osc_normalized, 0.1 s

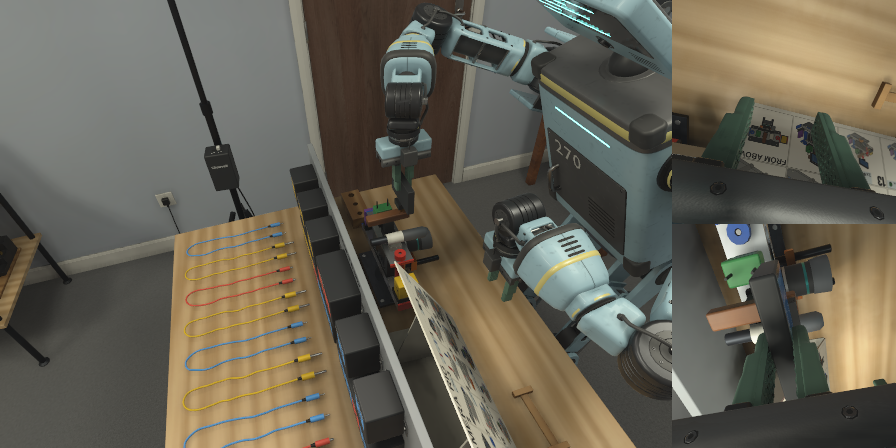R 498 -94 317, 0 1 -100, -100 -1 0, 15. L 361 144 170, 0 0 -100, -1 100 0, 49. Base. Camera 781 654 937, -11 -73 -68, -97 24 -9

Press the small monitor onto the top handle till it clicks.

[0.005, -0.004, -0.004, 0.000, 0.000, 0.000, 1.00, 0.000, 0.000, 0.000, 0.000, 0.000, 0.000, 0.12, 0.000, 0.000, 0.000]
